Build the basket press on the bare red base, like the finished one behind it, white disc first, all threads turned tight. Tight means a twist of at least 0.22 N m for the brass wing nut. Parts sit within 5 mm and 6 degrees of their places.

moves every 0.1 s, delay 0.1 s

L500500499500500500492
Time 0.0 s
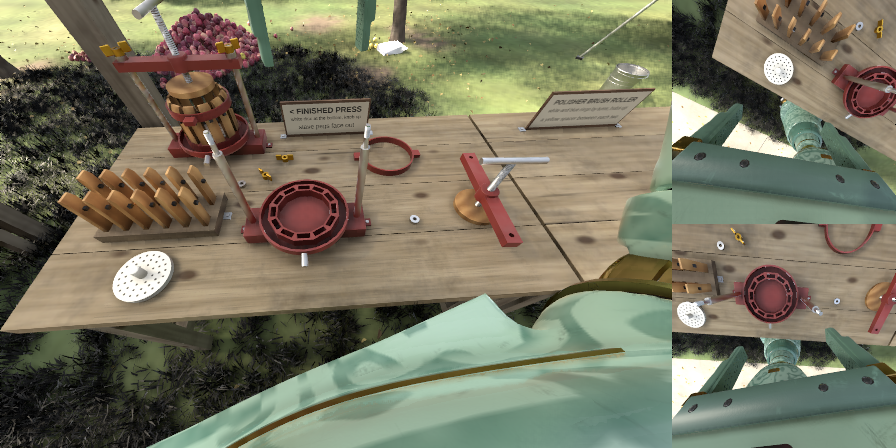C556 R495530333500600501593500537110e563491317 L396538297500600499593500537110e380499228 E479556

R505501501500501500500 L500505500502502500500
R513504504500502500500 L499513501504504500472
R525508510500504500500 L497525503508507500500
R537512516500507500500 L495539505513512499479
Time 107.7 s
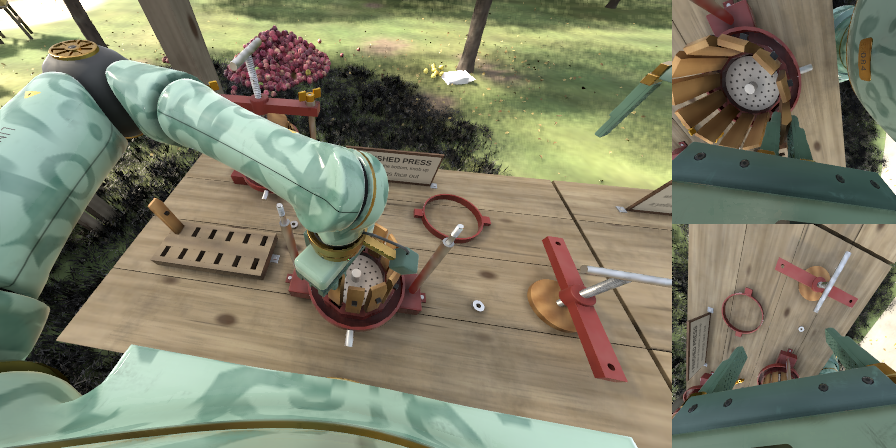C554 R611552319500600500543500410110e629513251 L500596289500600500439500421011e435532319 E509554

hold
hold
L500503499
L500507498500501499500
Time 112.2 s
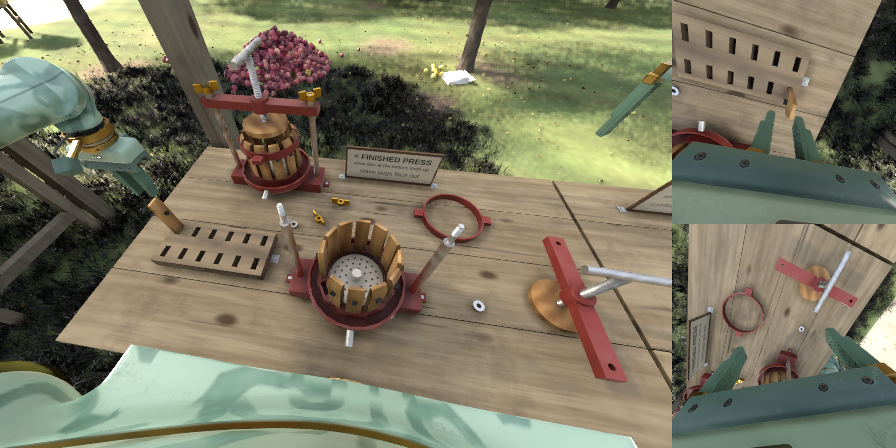C554 R611552319500600500543500410110e630513251 L390599342500600499401500512026e370544274 E509554

L500507501
hold
hold
hold
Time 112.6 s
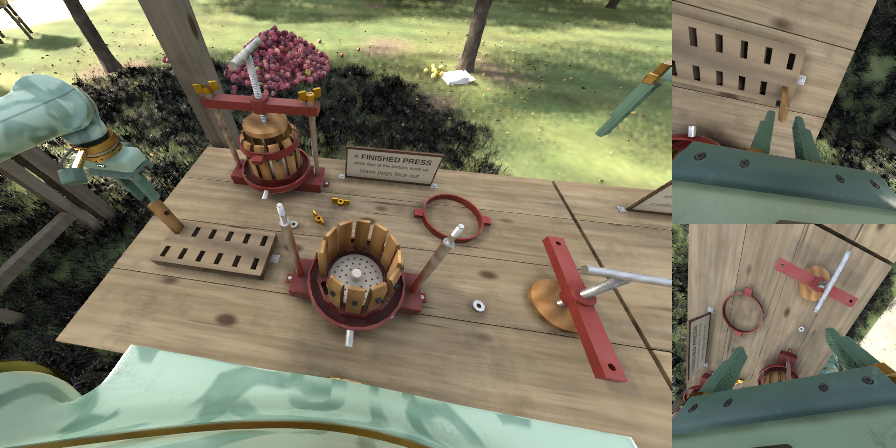C554 R611552319500600500543500410110e629513251 L388604343499600500401499514026e370545274 E509554

hold
hold
hold
L501500500
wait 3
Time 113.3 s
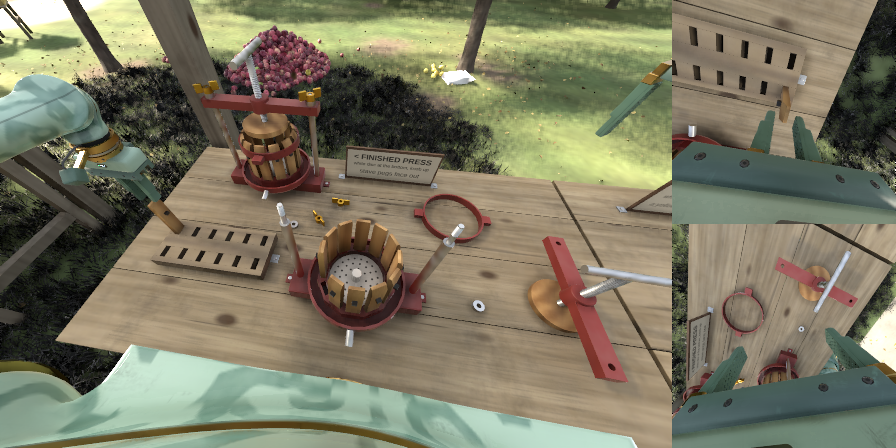C554 R611552319500600500543500410110e629513251 L389604343499600500401499514026e370545274 E509554

L499506498
L499513497
L499518498
L500521499
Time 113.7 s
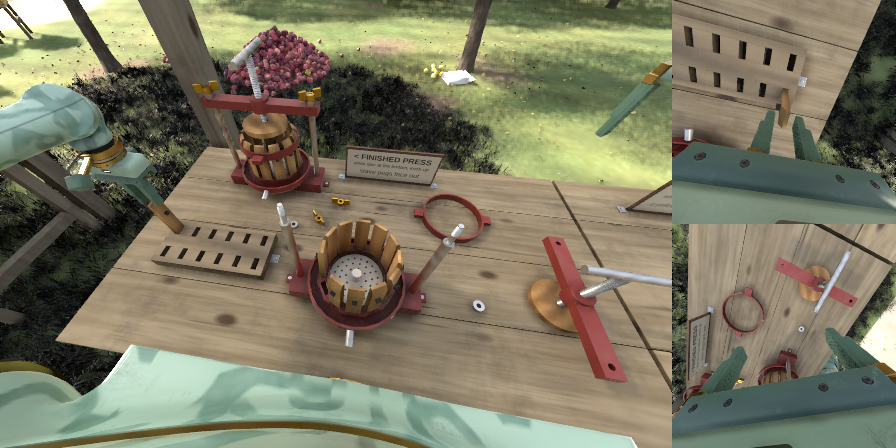C554 R611552319500600500543500410110e629513251 L388607343499600500401499514026e370546273 E509554

L500519499500499500500
L500515499500499500474
L500508500500500500500
hold
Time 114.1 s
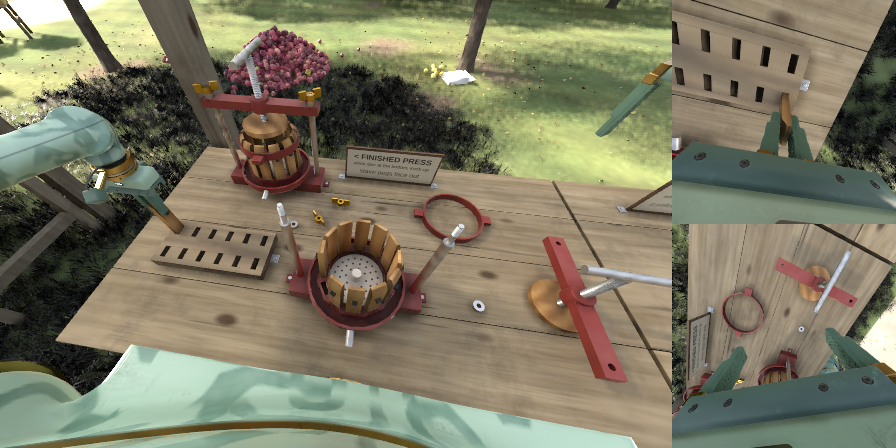C554 R611552319500600500543500410110e629513251 L388615342499600499401499513012e371548274 E509554

hold
L499500500
L499492499
L500482499
L503472498500497500500
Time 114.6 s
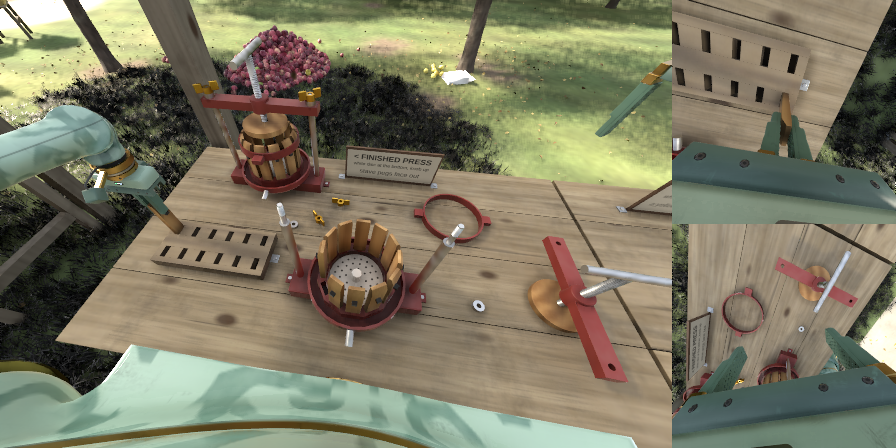C554 R611552319500600500543500410110e630513251 L388614342499600499401499514011e371548274 E509554

L508465495500492500500
L520465488500478500500
L533469481499464500500
L542473477499455499500
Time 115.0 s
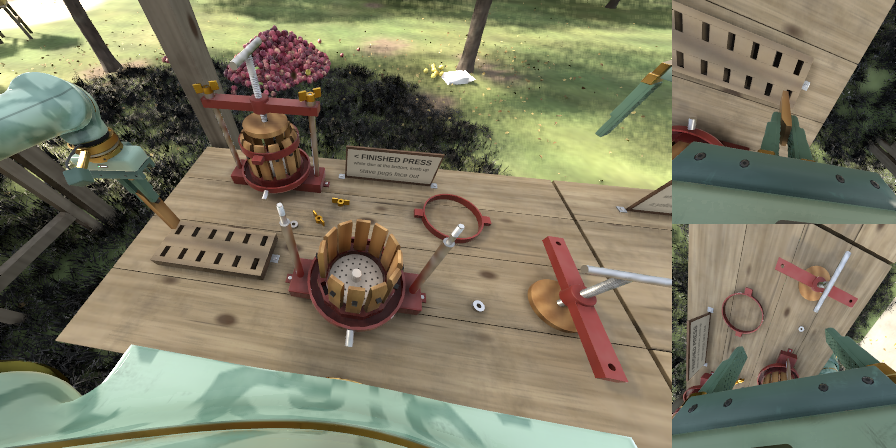C554 R611552319500600500543500410110e630513251 L393600340499600500400499497011e369544272 E509554

L546478475499451499500
L547482473499451500500
L547484473499451500500
L547486473499451499500
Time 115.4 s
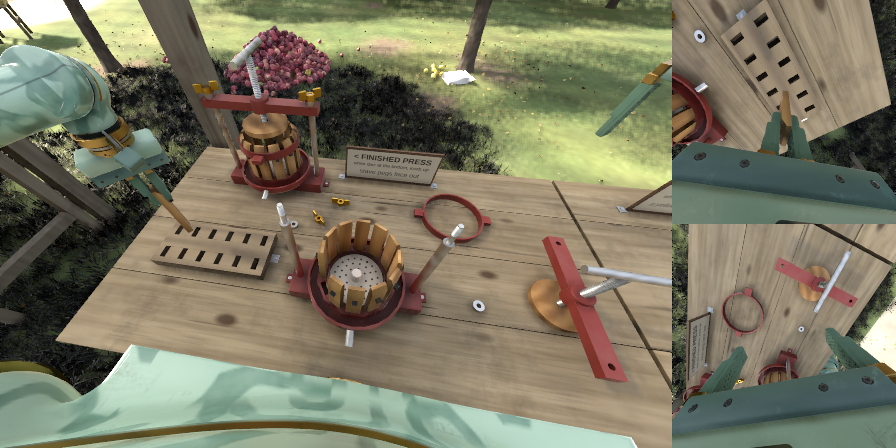C554 R611552319500600500543500410110e629513251 L410591331500600500421500439011e369541272 E509554

L548488473499451499500
L549489472499451499500e513490523
L549490472499451499500
L549491472499452500500
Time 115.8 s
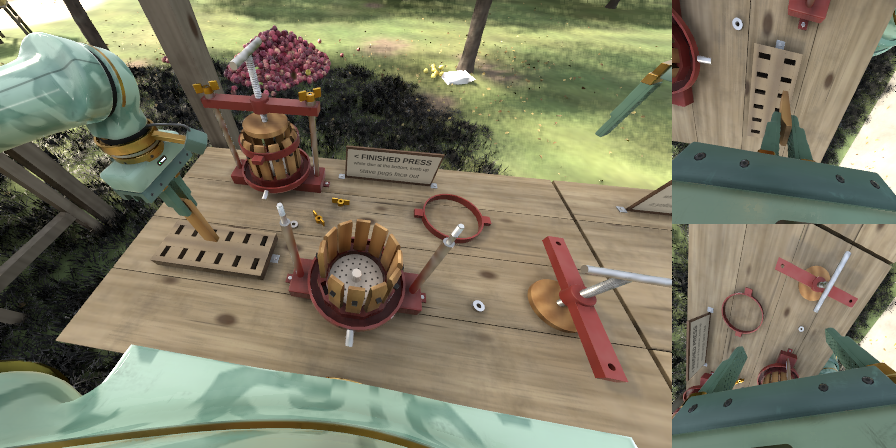C554 R611552319500600500543500410110e629513251 L433585318500600500493500400011e373539280 E509554

L549492472499453500500
L549493472499453499500
L549495472499452499500
L550497473499452499500
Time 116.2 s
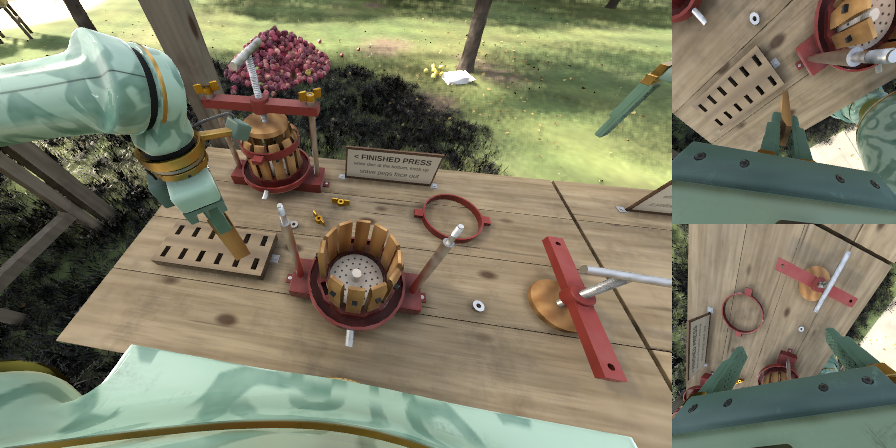C554 R611552319500600500543500410110e629513251 L455581306500600500561500421011e384532294 E509554

L551499476500452499500
L552504480500451499500
L553510486499451499500e561483525
Re500500500 L548521497500457499500e554497520
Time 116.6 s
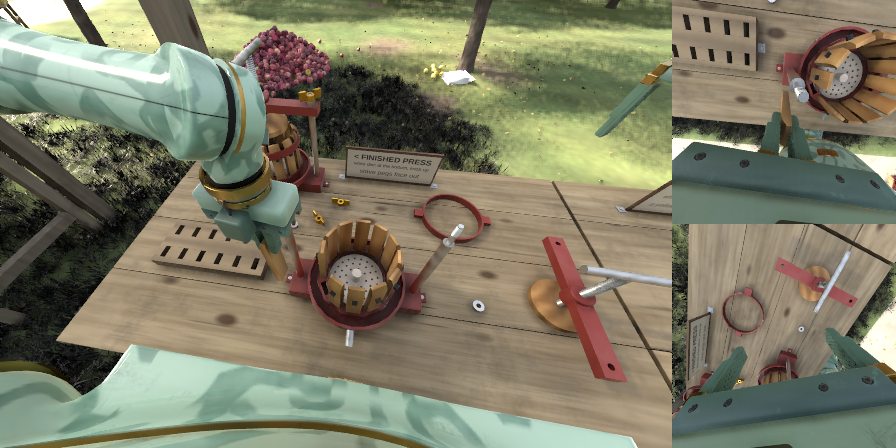C554 R611552319500600500543500410110e629513251 L477582296500600500599500484011e407520309 E509554

L540530505500464499500e545507515
L525528505500477498500e528514509
L511522502500490498500
L503512500
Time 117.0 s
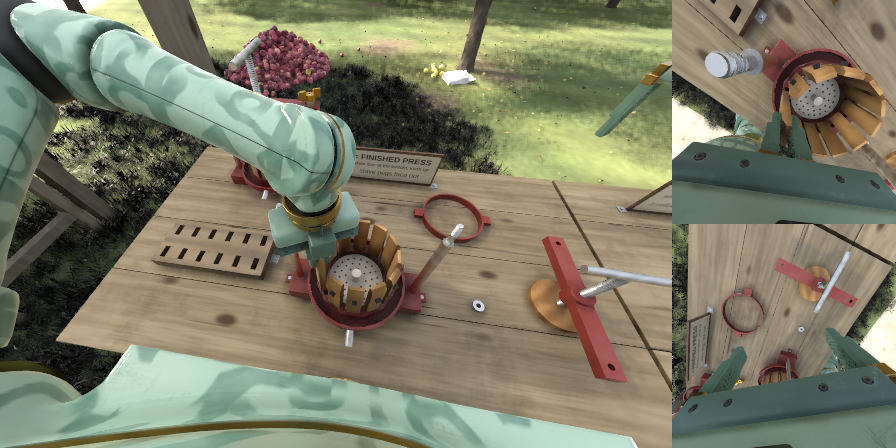C554 R611553319500600500543500410110e629513251 L494593296500600499593500536011e426522316 E509554

hold
L500500500
hold
hold
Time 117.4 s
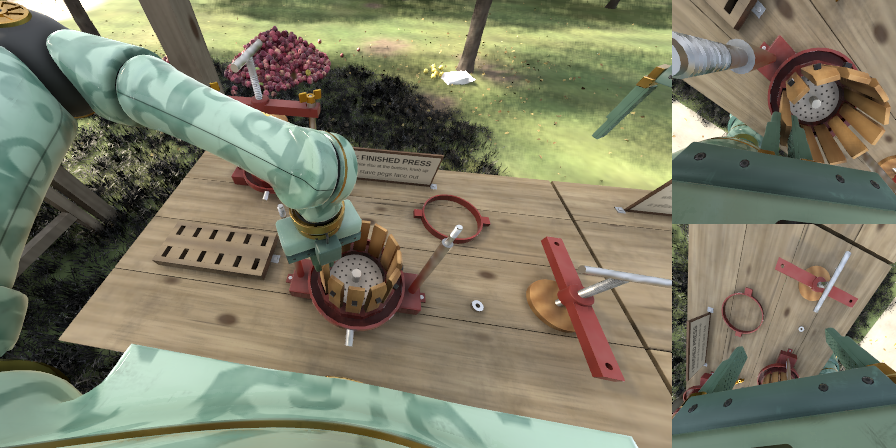C554 R611553319500600500543500410110e629514251 L495597297501600499593499538011e426525317 E509554

hold
L500502500501500501500
L500505500501500502500
L500507499
L500509499501500501500
